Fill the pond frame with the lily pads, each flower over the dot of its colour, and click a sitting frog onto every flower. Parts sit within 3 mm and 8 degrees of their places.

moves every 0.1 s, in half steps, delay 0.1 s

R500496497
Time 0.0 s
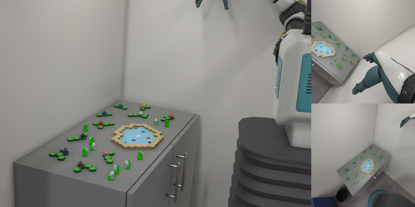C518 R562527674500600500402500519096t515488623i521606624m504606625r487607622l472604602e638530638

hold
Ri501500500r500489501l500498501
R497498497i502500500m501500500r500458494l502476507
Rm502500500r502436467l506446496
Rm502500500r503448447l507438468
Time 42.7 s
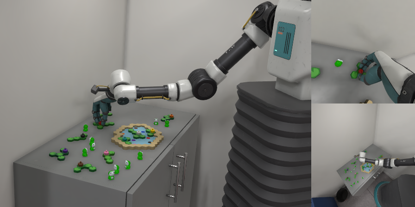C518 R456648633500600501437499578016t515531624i524562625m507560625r490540566l478539560e553596615

Rt500504500i500496500m500499500
R503502500t500499500i500496500
Rt500499500i500495500
Rt500504499i499499500m499497499
Rt501509498i499499499m499495498r500500499l501500499
R506492498500498500500t501513496i499497498m499494497r500500497l501500497
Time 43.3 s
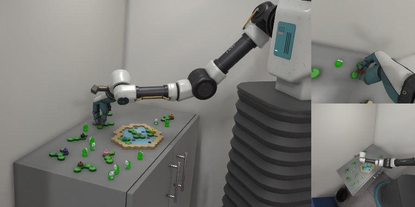C518 R456648634499600500437499578012t515531625i524557626m507559626r490540566l478539560e553596615

R510478494500494500500t501513496i499495498
R522458489500482500500m500494498r500500497l501500497
R537446481500466500500t500509497m500495498r500500497l501500497
R556452473500450500500t500509498r500500497
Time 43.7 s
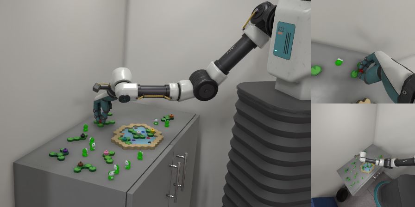C518 R457645632500600500433500574009t515534624i524558625m506558625r490540563l479539557e556598617

R566466466500438500500t500510497m500494497r500500497l500500498
R571482462500432500500t500511497r500500497l500500498
R569492461500430500500l500501498
R569498461499430498500r500501498l500501498
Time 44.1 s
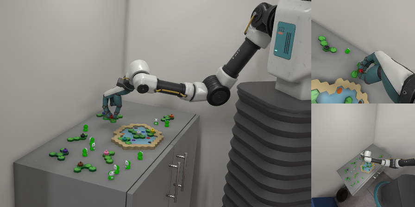C518 R469638627499600501410499543009t515534624i524558625m506558625r491540560l479539554e570605627

R572498461499430498500
R571498462499430498500
R572498461500428500500m500494498r499501499l500501499
R569498461500430500500
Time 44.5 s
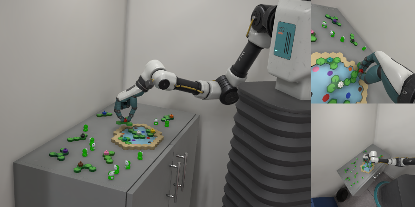C518 R483638619500600501400500496009t515534624i524558625m506558625r491540558l479540552e584606639

R569498461499432498500
R566498463499432498500r500501499l500501499
R562498465499436498500
R550502469499448498500
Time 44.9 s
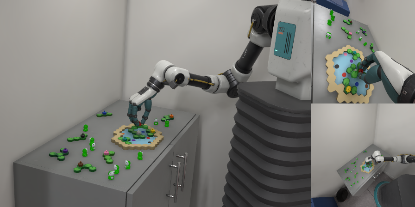C518 R497638612499600501414500450009t515534624i524558625m507558626r490541557l478541551e592602652

R536508477499462498500r500502499
R519516489499480498500
R506520495499492498500t500507498i499496499m500495498
R502514499
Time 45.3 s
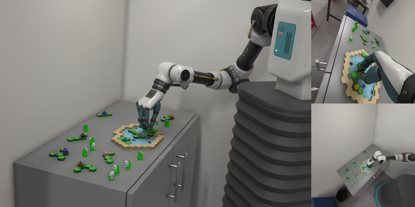C518 R505640607500600501431500428009t515534624i524558625m507558626r490543556l478542551e594599656

Rl500500501
R500498497t500508498
R500498497
hold
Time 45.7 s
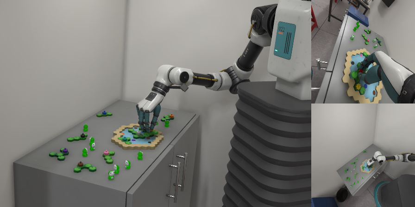C518 R505642607500600500431500427010t515533624i524558625m507558626r490544556l478542551e594600656

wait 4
R499498498
hold
R499498498
R499498498
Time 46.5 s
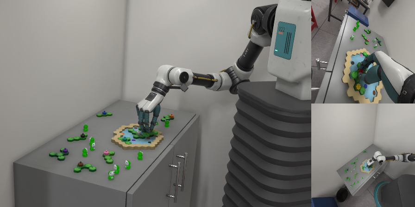C518 R505642607500600500431500427010t515533624i524558625m507558626r490544556l478542551e594600655

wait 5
R500500497498498501500
R502502496496494501500
R502506496496494501500
R500508497
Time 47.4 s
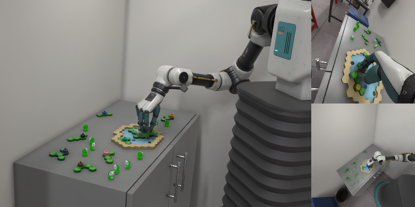C518 R505642607500600499433499426010t515533624i524558625m507558626r490544556l478542551e594599656

R500510497
R500510497
R500510497500498500500
R502510499
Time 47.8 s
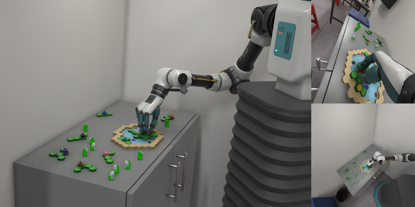C518 R505645607499600498434498425010t515533624i523558625m507558625r490544556l478542551e594600655

R499498498500500500500t500510497
R500498500502500499500t500512497
Rm499496498
hold
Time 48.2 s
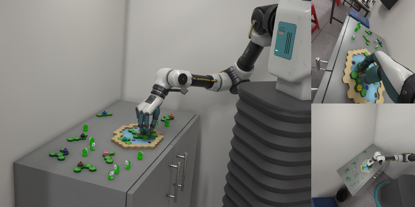C518 R505645607499600498434498425010t515533624i523557625m507558625r490544556l478542551e594600655

Ri499496498
hold
R502498499
R502498499499496498500
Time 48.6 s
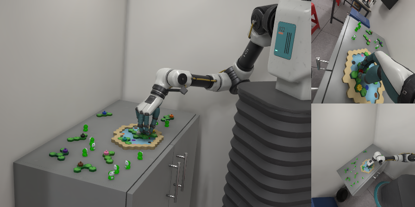C518 R505645607499600498434498425009t515534625i523558625m506558625r490544556l478542551e594600655

R502500499500492497500
Rt500508498m500496499
R500500497i500496499
R502500496500502500500t500509497
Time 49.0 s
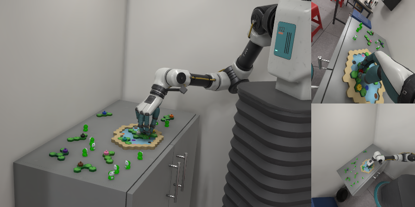C518 R505645607500600498437499422010t515534625i523558625m506558625r490544556l478542551e593599656

R505500496500508500500t500511497i499495499m500496499
R505500496500510500500t500512496i499495498m500495498
R504500499
R503500500499498498500
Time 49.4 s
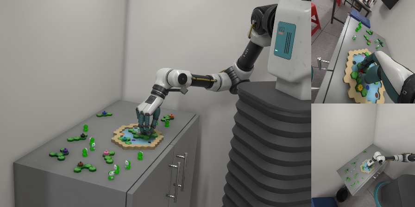C518 R505645607500600498434498425009t515534625i524558625m506558625r490544556l478542551e594600655

R501500502500490500500
R498500501500490500500t500509497m500495498
R497500503t500510497
R497500500502498499500t500511496
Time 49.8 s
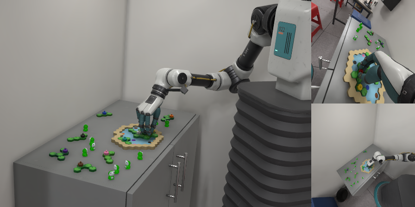C518 R506645607500600497437498422009t515534624i524558625m506558625r490544556l478542551e594599657

R497502497502496499500t500511497
R499502493500502500500t500507498i499496499m500496499
R500502494500514500500
R503502497500512500500
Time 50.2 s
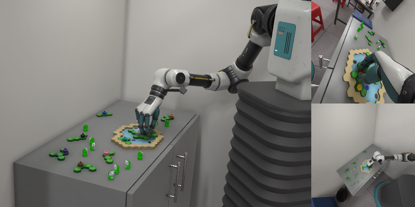C518 R505646607501600498438499422010t515534624i524558625m506558625r490544556l478542551e593599656

R503502497500494500500r500499500
R502502499500490500500
R500502500500502500500
R500502500
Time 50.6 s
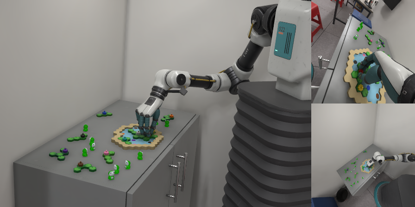C518 R505646607501600498437499422010t515533624i524558625m506558626r490543556l478542551e593600655

R502502499500502500500t500509497
Rt500510497i499495498m500495498
Rt501511497
hold
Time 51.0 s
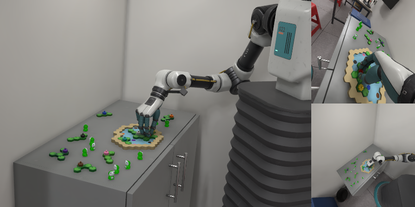C518 R505647607500600497435498424009t515533624i524557625m506558625r490543556l478542551e594600655

R502500499
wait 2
R502498499t500508498i499496499m500496498
R502494499t500502500i500499500m500499500
R500492497t500499500i500501500m500501500
R500486497t500497500i500503500m500503500
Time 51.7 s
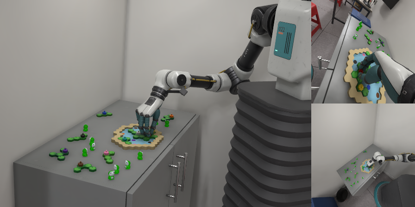C518 R505646607501600497435499424010t515533624i524558625m507558626r490543556l478542551e594600655

R498478494t500495500i500506500m500506500r500500501
R492472488500502500500t500487500i500513500m500515500r500497503l500500503
R473476466501508502500t500491500i500511500m500511500r500498506l501498505
R452482439503514500500r500499504l501497504
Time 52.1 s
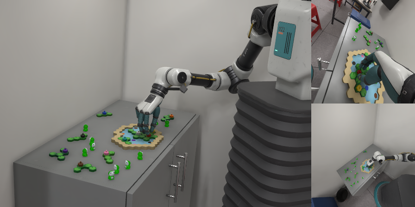C518 R505643606501600497435498424023t515527625i524565625m507565626r490542557l478542552e593599656

R431490412503520500500r500500503l501498504
R418494397503522500500r500500502l501499503
R414498389503524500500m500499500l500500502
R414498389503524500500r500500502l500500502
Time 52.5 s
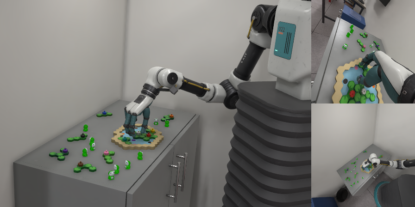C518 R492641591500600498426499433036t514521624i524572625m507572626r490540562l479539557e584610628

R418498394503524500500r500500502
R423496403503522500500r500500502
R440502425501518502500r500500502
R461506452501512502500
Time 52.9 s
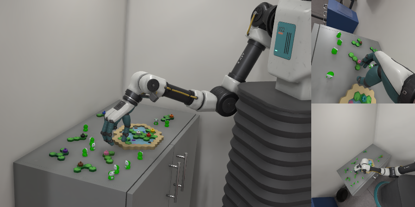C518 R476641570502600500416501445035t514521624i524572625m507571626r490540565l479539559e571607598

R483506478
R495500491500502503500
hold
R503498500
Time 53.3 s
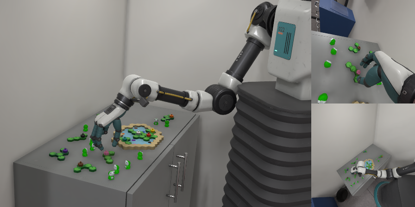C518 R470642563501600500414501450035t514521624i524572625m507571626r490540566l479539559e567603591

hold
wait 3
R504496502
hold
hold
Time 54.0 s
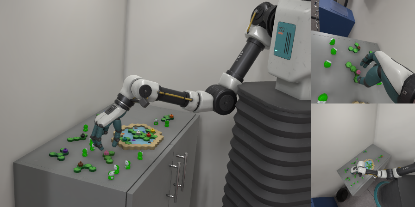C518 R470642563501600500414500450035t514521624i524572625m507571626r490540566l479539559e567604592

hold
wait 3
R500506500t501505500i500495500m500494500
R496516501
R496522501t500505500m500494500
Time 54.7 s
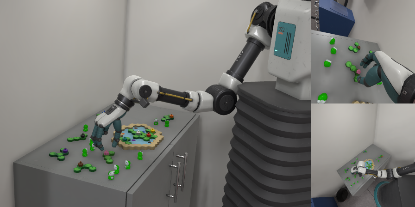C518 R470644564501600500414500450031t515524624i524570625m507569626r490540566l479539559e567604592

R499520498t500505500i500495500m500494500
R502514499t500504500i500495500m500494500
R503508497t500504500i500495500m500494500
Rt500504500i500495500m500494499
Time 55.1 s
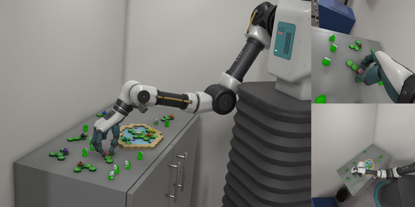C518 R469648564501600500414500450018t515529624i524563625m507561626r490540566l479539559e567603592

R502500499t500504500i500495500m500494499
R503500500t500505500i500495500m500494500
R503502500t500501500i500495500m499500500
Rt500503499i499499500m499498499
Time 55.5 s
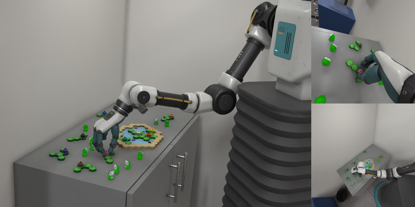C518 R469648564500600500414500450011t515532625i524559626m507556626r490540566l479539559e567603592

Rt500508498i499498499m499497498r500500499l500500499
Rt501512497i498496498m500494498r500500497l501500497
Rt501513496i499494497m500494497
R504492499i499493497m500494497r500500497
R506480500501498502500r500500497l501500497
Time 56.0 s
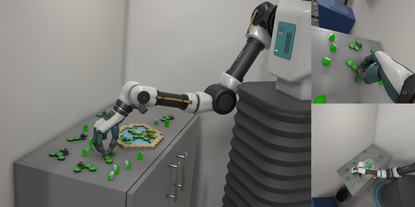C518 R469648564500600500414500450009t515534624i524559625m506555625r490540563l479539557e567603592

R510458505501488502500
R516446515500476500500i498493498r500500497
R527450527500458500500r500500497l500500498
R536468535500444500500
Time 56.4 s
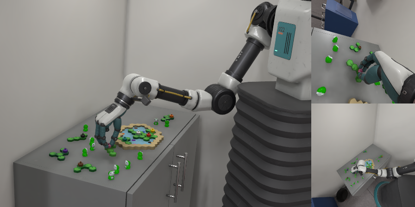C518 R471641566500600500420500441008t515534624i524558625m506555625r491540560l480539554e567604594

R541482541500434500500
R542492543499432498500m500495498r499501498l500501499
R542496543499430498500
R542496543499430498500
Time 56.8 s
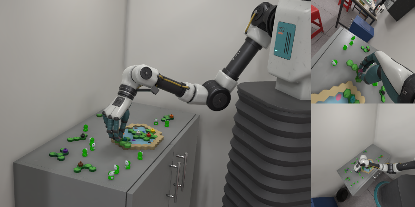C518 R479638574500600501453500412008t515534624i524558625m506555625r490540558l479540552e565604607

R544496544499430498500r500501499l500501499
R542496543499430498500
R541496541500432500500
R540496540500436500500t500512497r500502499l500501499
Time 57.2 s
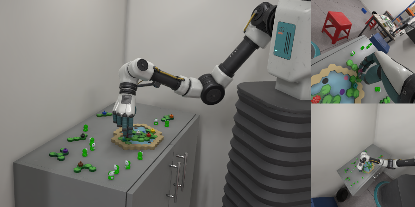C518 R487638583500600500500500400008t515534624i524558625m506555625r490541557l478541551e562602619

R533502532499448498500
R524508524500462497500
R513514512502480499500
R505516503
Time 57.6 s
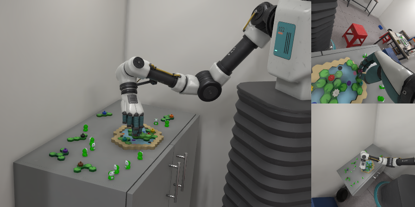C518 R493639589500600500532500405009t515533625i524558625m506555625r490543556l478542550e559600622

R504512499
R503504500500500500500
hold
R502496499
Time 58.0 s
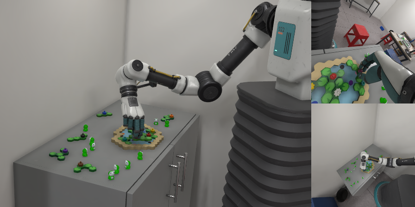C518 R493642589500600500533500406009t515533625i524558625m506555625r490543556l478542550e559600622

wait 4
R502498499
R500500497
R499504496
R500506497
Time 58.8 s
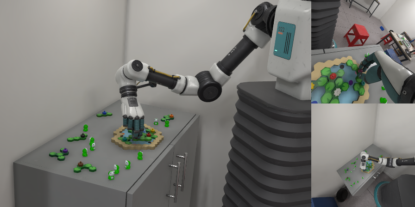C518 R493642589500600500533500406009t515533625i524558625m506555625r490543556l478542550e559600621

R502508499
R502510499
R503510497
R503508497
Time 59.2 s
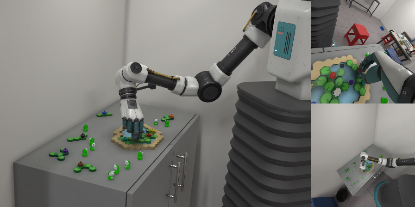C518 R493644589500600500533500406009t515533625i524558625m506555625r490543556l478542550e559600621

R503506497
R502504499500502500500
R502502499
R502502499
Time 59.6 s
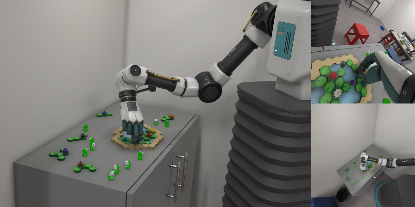C518 R493646589500600500533500406009t515533625i524558625m506555625r490543556l478542550e559600620

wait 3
R502498499
hold
hold
R502496499t500506498i499496499m500497499
R502492499t499500500i500499500m500499500
